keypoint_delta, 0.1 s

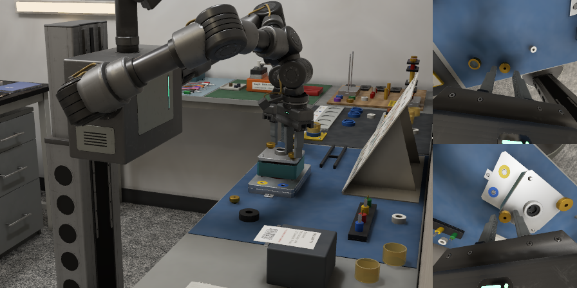R 202 461 1538, 0 100 0, -42 0 91, 35. L 200 522 1871, 0 100 -1, -76 0 -65, 35. Base. Camera 566, 0 28 96, 100 0 0

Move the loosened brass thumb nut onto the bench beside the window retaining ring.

R501500500484500509513500491 L500500500 B500500500
